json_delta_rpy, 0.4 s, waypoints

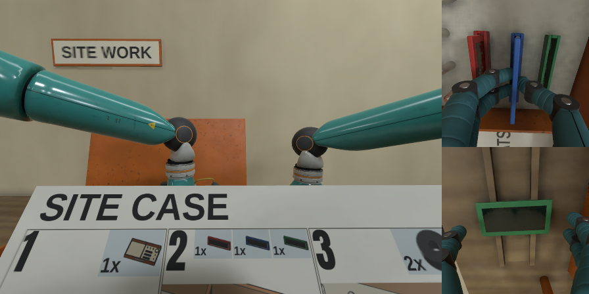R 539 -198 52, 0 1 -100, -2 100 1, 126, tips 0 -72 145, 12 71 146, -12 70 147. L 513 85 71, 0 -1 -100, -100 -1 0, 0, tips 0 8 145, 12 -9 146, -12 -9 145. Base. Head 0 5. Camera 200 0 307, 100 0 -9, 0 -100 0

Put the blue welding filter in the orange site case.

{"right": {"position": {"x": 0.0, "y": -0.1, "z": 0.1}, "grip": 0.99, "thumb": {"thumb_x": 0.0, "thumb_y": -0.2, "thumb_z": 0.1}, "index": {"index_x": 0.0, "index_y": -0.1, "index_z": 0.1}, "middle": {"middle_x": 0.0, "middle_y": -0.2, "middle_z": 0.1}}, "left": {"position": {"x": 0.0, "y": -0.1, "z": -6.7}, "thumb": {"thumb_x": 0.0, "thumb_y": -18.6, "thumb_z": -10.8}, "index": {"index_x": 0.0, "index_y": 16.5, "index_z": -7.7}, "middle": {"middle_x": 0.0, "middle_y": 14.8, "middle_z": -7.5}}, "base": {"forward": -0.1, "left": 0.1, "turn_left": 0.0}, "head": {"pan": 0.0, "tilt": 0.1}}
